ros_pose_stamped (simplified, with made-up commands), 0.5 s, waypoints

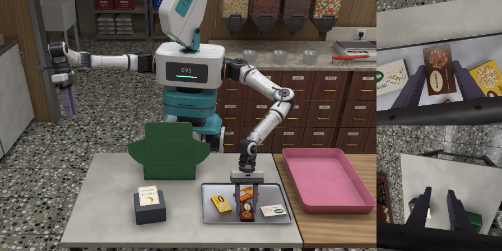R 545 -406 365, 24 18 -95, -96 -13 -27, 32. L 605 337 24, 37 7 -93, 20 -98 0, 56. Base. Camera 1755 297 1072, -85 -15 -50, -18 98 1
right_pose: {position: {x: 0.5452, y: -0.4059, z: 0.3646}, orientation: {x: -0.750, y: 0.643, z: -0.035, w: 0.148}}
right_gripper: {position: 0.0324}
left_pose: {position: {x: 0.6053, y: 0.3370, z: 0.0243}, orientation: {x: -0.977, y: -0.097, z: -0.191, w: 0.019}}
left_gripper: {position: 0.0560}
base: {forward: 0.0000, left: 0.0000, turn_left: 0.000}

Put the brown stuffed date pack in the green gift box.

right_pose: {position: {x: 0.5453, y: -0.4059, z: 0.3645}, orientation: {x: -0.750, y: 0.643, z: -0.035, w: 0.148}}
left_pose: {position: {x: 0.6052, y: 0.3372, z: 0.0385}, orientation: {x: -0.977, y: -0.097, z: -0.191, w: 0.020}}
left_gripper: {position: 0.0530}
